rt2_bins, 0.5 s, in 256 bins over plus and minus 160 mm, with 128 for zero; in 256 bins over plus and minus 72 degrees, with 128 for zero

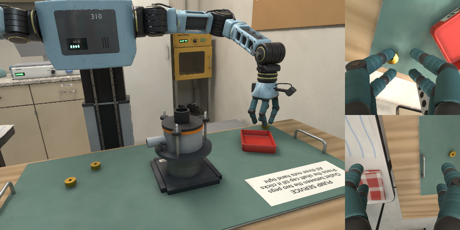R 470 -233 243, 0 0 -100, 0 100 0, 112, tips 19 -66 131, 19 66 131, -19 66 131, -19 -66 131. L 316 562 43, 0 0 -100, 49 -87 0, 21, tips 19 18 131, 19 -18 131, -19 -18 131, -19 18 131. Base. Camera 966 146 322, -93 15 -33, 17 98 -4

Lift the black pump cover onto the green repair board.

0 128 128 128 128 128 128 0 128 128 128 128 128 128 128 128 128 128 128 128 141 104 154 128 128 129 178 128 133 128 128 123 128 128 122 128 128 134 127 128 128 128
